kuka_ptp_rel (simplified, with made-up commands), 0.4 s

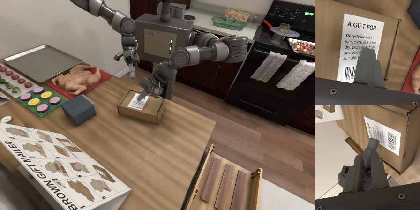R joints 128 15 -108 140 -61 -40 110, 492 -31 163, 73 44 -52, -57 -2 -82, 12. L joints 113 27 -108 106 -41 7 -3, 567 39 95, 24 -55 -80, -5 -83 55, 0. Torso joints 607. Base. Camera 1104 276 642, -68 -18 -71, -31 95 6

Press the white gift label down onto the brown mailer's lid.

R: PTP_REL {A1 0.20, A2 0.28, A3 -0.15, A4 0.25, A5 0.22, A6 -0.04, A7 -0.07}
L: PTP_REL {A1 -0.70, A2 -0.03, A3 -0.24, A4 0.85, A5 0.33, A6 -1.31, A7 0.11}
